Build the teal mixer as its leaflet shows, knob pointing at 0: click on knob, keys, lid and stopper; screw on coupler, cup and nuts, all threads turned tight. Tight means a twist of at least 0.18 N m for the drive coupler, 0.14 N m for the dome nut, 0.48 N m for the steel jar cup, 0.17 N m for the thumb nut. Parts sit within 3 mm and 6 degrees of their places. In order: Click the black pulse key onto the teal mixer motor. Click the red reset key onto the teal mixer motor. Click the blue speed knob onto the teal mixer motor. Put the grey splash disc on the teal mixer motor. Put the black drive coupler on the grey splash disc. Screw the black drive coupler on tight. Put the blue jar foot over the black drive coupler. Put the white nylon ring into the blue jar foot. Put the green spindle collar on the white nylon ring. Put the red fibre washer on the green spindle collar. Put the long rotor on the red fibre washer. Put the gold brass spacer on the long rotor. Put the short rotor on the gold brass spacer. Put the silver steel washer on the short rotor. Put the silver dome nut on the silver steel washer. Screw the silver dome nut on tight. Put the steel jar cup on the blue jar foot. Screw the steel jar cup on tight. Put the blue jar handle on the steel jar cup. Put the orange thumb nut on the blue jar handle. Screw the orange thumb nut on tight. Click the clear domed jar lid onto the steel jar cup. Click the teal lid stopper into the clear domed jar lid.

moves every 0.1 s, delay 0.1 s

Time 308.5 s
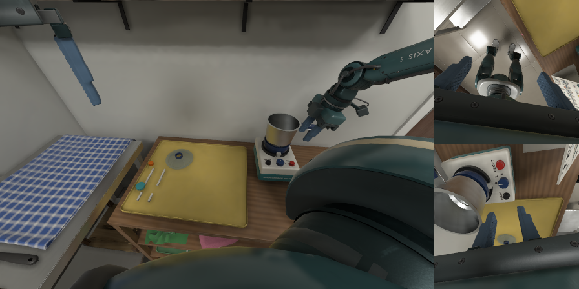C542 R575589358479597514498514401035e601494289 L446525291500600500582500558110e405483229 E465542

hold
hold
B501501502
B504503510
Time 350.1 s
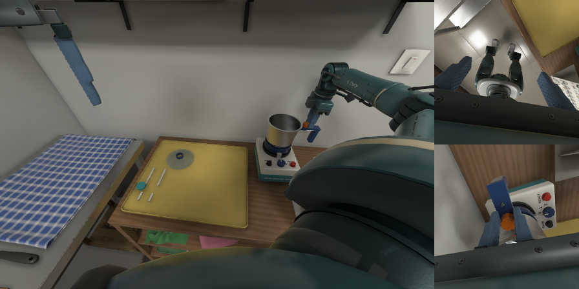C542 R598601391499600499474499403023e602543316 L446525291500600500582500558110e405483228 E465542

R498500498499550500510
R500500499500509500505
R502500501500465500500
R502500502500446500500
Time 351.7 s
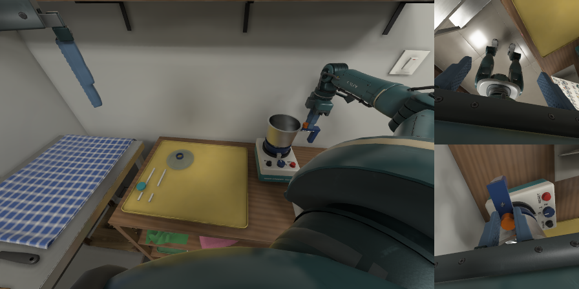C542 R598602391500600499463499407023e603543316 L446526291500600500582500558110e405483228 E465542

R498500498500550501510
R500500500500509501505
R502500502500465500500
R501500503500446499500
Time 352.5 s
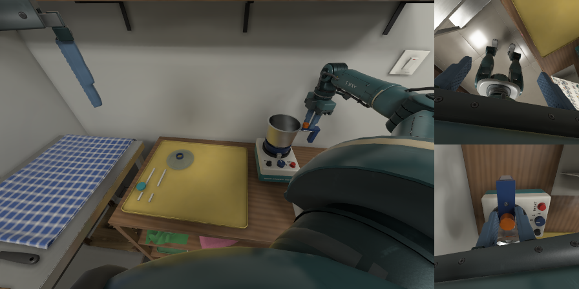C542 R598602392500600499524499403028e602544317 L446526291500600500582500558110e405483228 E465542

R499500502500449499491
R500500500500491499500
R501500498500535500500
R501500498500555501500
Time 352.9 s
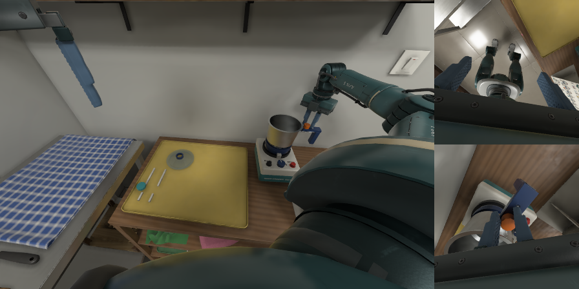C542 R598602392500600499549499413023e601544317 L446526291500600500582500558110e405483229 E465542

R500500498500558501500
R499500498500558500494
R498500497500559500500
R498499497500559501500
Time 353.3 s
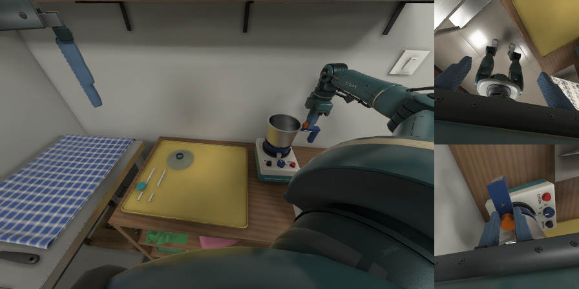C542 R598602391500600499474499403022e602543316 L446526291500600500582500558110e405483229 E465542

R498499498500554501500
R499499499500534500500
hold
hold
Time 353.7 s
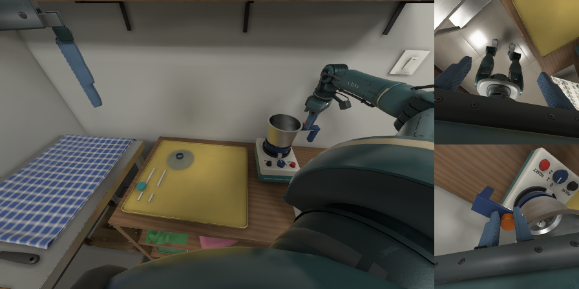C542 R597602390499600500422499437022e603542315 L446526291500600500582500558110e405483228 E465542

hold
hold
R501499501500476500510
R502500502500451500505
R501500502500442500500
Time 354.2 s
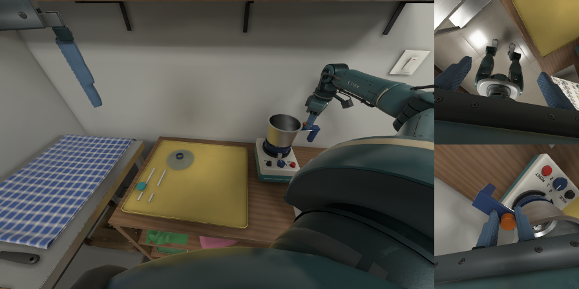C542 R598602390499600499449499414027e603542316 L446526291500600500582500558110e405483228 E465542

R501500502500442499500
R499501503500442499500
R499501503500441500500
R498500502500441500500
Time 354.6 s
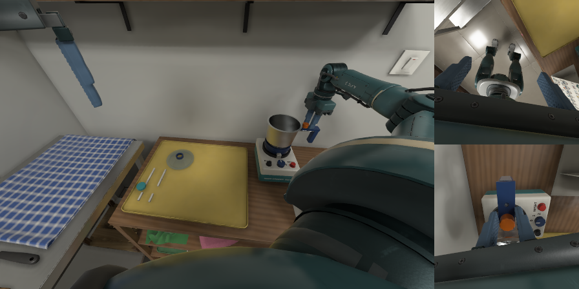C542 R598602392500600499524499403028e602544317 L446526291500600500582500558110e405483228 E465542

R499500501500450499491
R500500500500491500500
R501500498500535500500
R501500497500555500500
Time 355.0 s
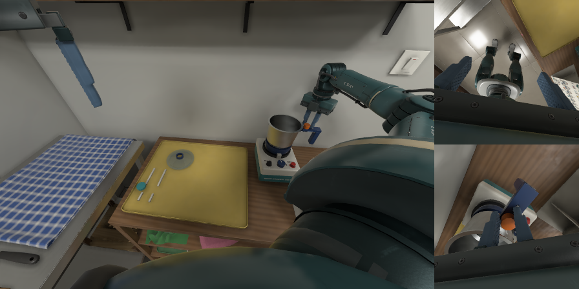C542 R598602392500600499558499419023e601545317 L446526291500600500582500558110e405483228 E465542

R500500498500558501494
R499500498500558501500
R498500498500558501500
R498500498500559501500
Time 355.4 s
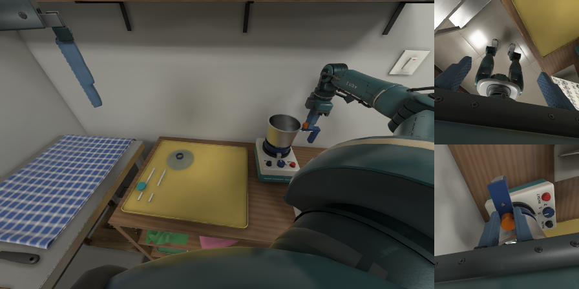C542 R598602391499600499474499403023e602543316 L446526291500600500582500558110e405483228 E465542

R499500498500551500510
R500500500500509500505
R502500501500465500500
R502500502500445500500
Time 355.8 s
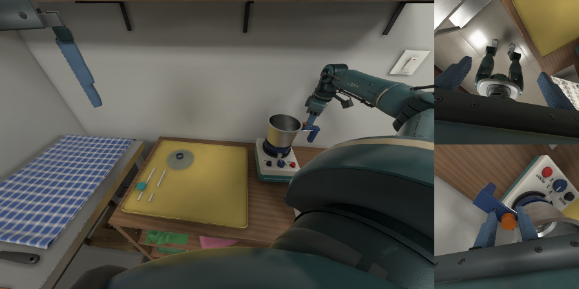C542 R598602390499600500441499419029e603542315 L446526291500600500582500558110e405483229 E465542

R501500503500442500500
R500500503500442500500
R499500502500441499500
R498500502500441499500
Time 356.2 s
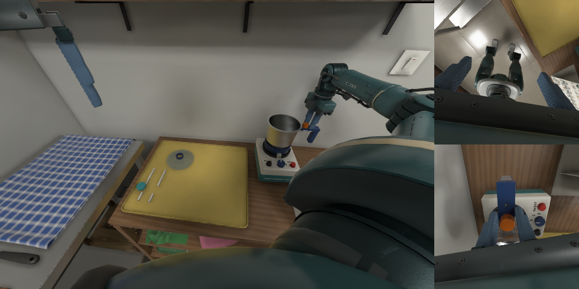C542 R598602391500600499524499403028e602544316 L446526291500600500582500558110e405483228 E465542

R498501502500450500491
R500500500500491500500
R502500498500535500500
R502500497500555500500
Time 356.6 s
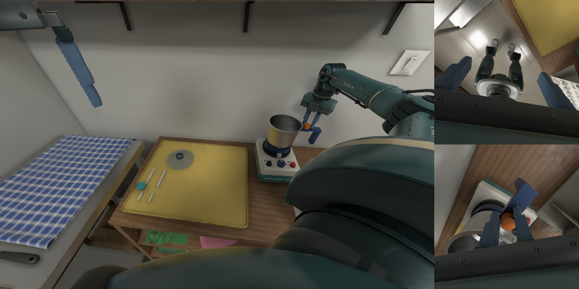C542 R598602392500600499558499419023e601545317 L446526291500600500582500558110e405483228 E465542

R500499498499558500500
R499499498500558500494
R498500498500559501500
R499499497500559501500
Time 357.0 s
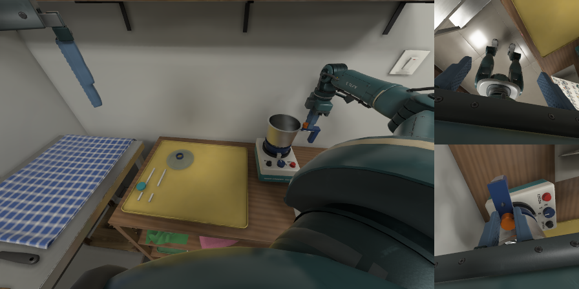C542 R598602391499600499464499407023e603543316 L446526291500600500582500558110e405483228 E465542

R498499498500550500510
R499499500500509500505
R501500501500465500500
R502500502500446500500
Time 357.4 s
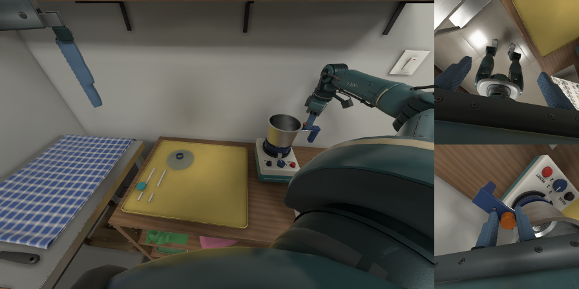C542 R598602390499600500441499419028e603542315 L446526291500600500582500558110e405483228 E465542

R501500503500442500500
R500500503500441500500
R500501502500441499500
R499501502500442499500
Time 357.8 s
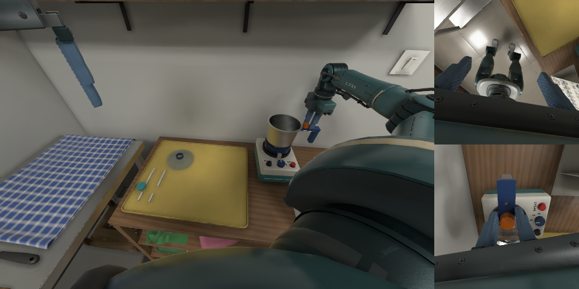C542 R598602391499600499525499403028e602544316 L446526291500600500582500558110e405483228 E465542

R499500502500450499491
R500500500500491500500
R501500498500535500500
R501500497500555500500
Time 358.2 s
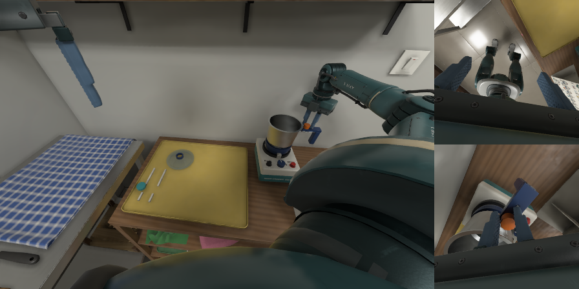C542 R598602392500600499549499413023e602545317 L446526291500600500582500558110e405483229 E465542

R500500498500558501500
R499500498500558501493
R498499498500558501504
R498499498500559501500
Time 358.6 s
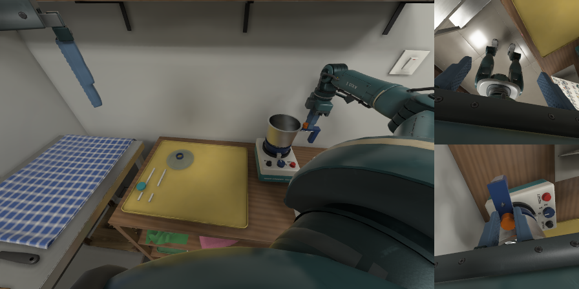C542 R598602391499600499464499407023e603543316 L446526291500600500582500558110e405483228 E465542

R498500498500551501510
R500499499500509500505
R502500501499465500500
R502500503500445500500
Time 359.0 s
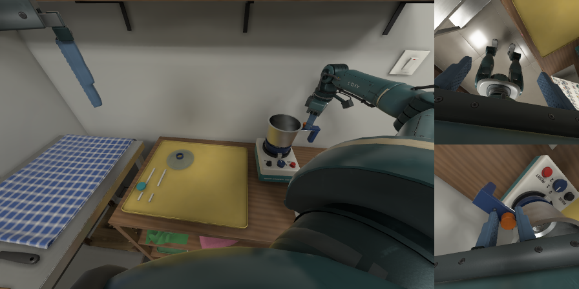C542 R598602390499600500441499419028e603542315 L446526291500600500582500558110e405483229 E465542

R501501503500442500500
R500500502500442499500
R499500502500441499500
R499500502500441500500
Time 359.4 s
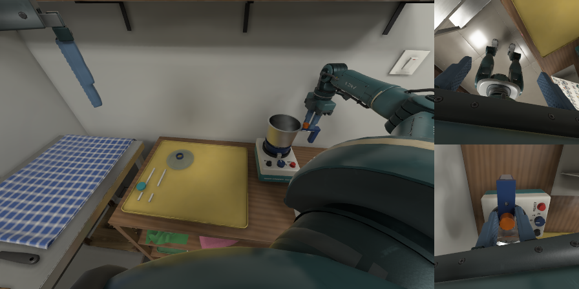C542 R598602391500600499524499403028e602545317 L446526291500600500582500558110e405483228 E465542

R498500502500450500491
R500500500500491500500
R501500498500535500500
R501500498500555500492
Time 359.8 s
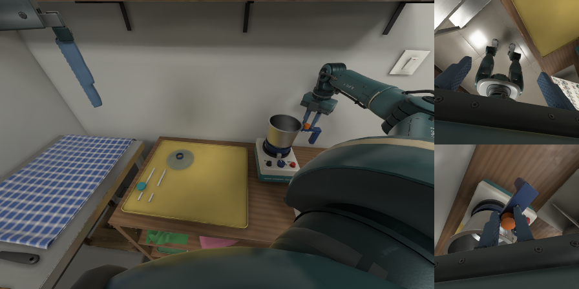C542 R598602392500600499558499419024e601546317 L446526291500600500582500558110e405483228 E465542

R500500498500558500500
R499500498500558501500
R499500497500559501504
R499500497500559501500
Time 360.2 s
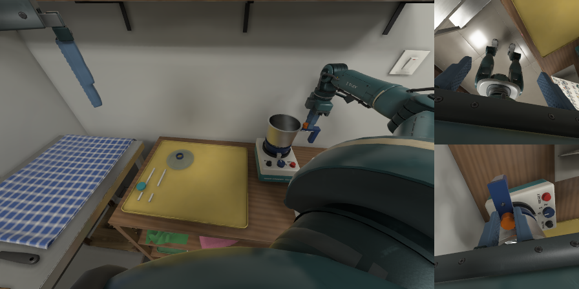C542 R598602391499600499474499403023e602544316 L446526291500600500582500558110e405483228 E465542

R498500498500554500500
R499500499500534500500
R500500500
hold
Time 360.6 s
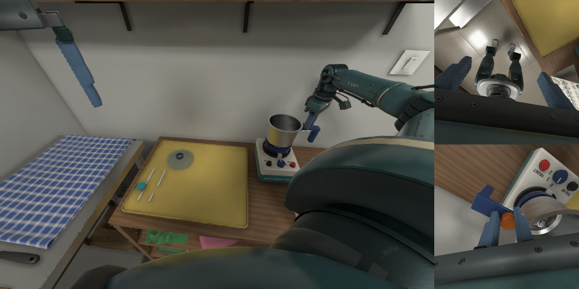C542 R598602390499600500422499437023e604542315 L446526291500600500582500558110e405483229 E465542

hold
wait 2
R501500501500476500510
R502500502500451500504
R501500502500442500500
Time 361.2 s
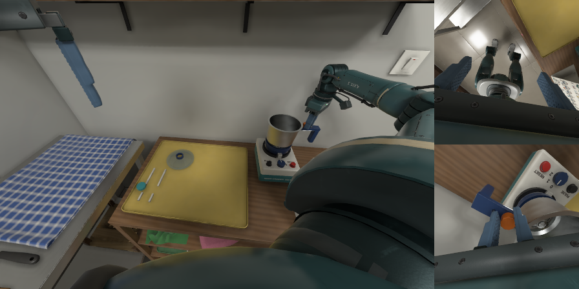C542 R598602390499600500440499420029e603543315 L446526291500600500582500558110e405483228 E465542

R500500502500442499500
R499500502500442499500
R500500503500441500500
R499500503500441500500
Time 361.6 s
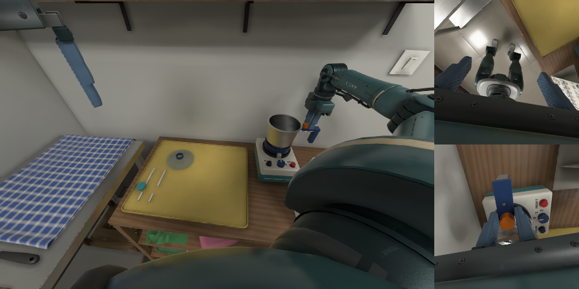C542 R598602391500600499524499403027e602545317 L446526291500600500582500558110e405483228 E465542

R498501502500450499491
R500500500500491500500
R501500498500535500500
R501500497500555500500
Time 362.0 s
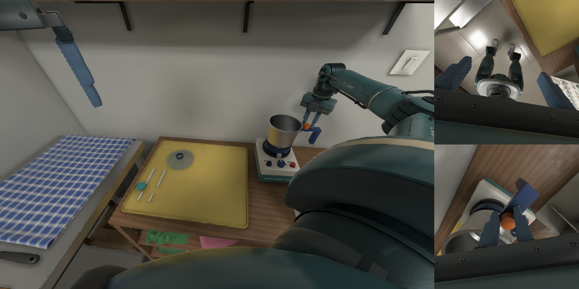C542 R598602392500600499565499424023e601546317 L446526291500600500582500558110e405483228 E465542

R500500497500558501493
R499500498500558501504
R499500498500558501500
R499500498500559501500
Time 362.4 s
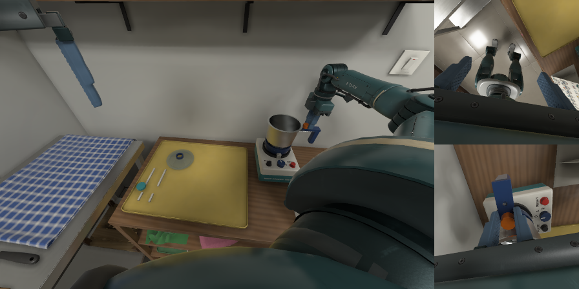C542 R598602391499600499474499403023e603543316 L446526291500600500582500558110e405483229 E465542

R499500498499551501510
R500500500499509500505
R501500501500465500500
R501500502500445500500
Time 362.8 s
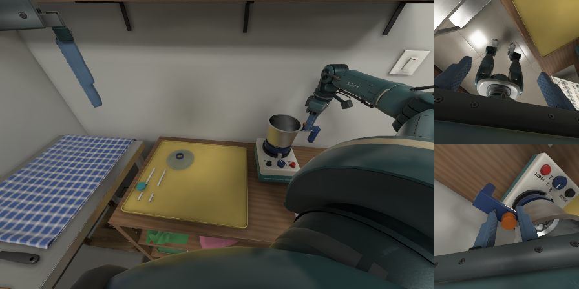C542 R598602390499600499434499425029e603543315 L446526291500600500582500558110e405483229 E465542

R501500503500442500500
R500500503500442500500
R499500502500441499500
R499500502501441499500e500499502
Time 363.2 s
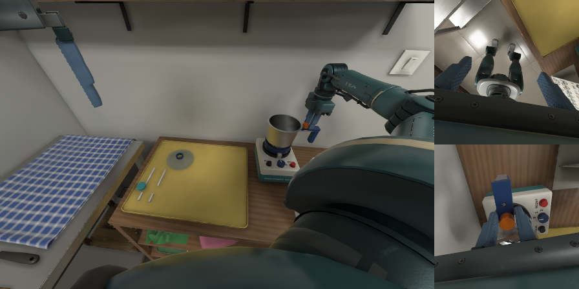C542 R598602391499600498513499401028e602545317 L446526291500600500582500558110e405483228 E465542

R499500502501450500491
R500499500500491500500
R501500498499535500500
R501500497499555500493
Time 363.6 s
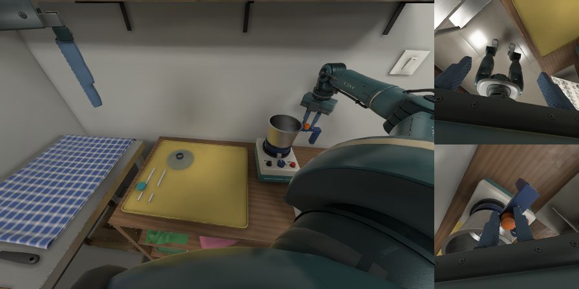C542 R598602392500600499565499424023e602545317 L446526291500600500582500558110e405483228 E465542

R500500497500558501500
R499500497500558501500
R498500498500559500500
R498500498500559500500
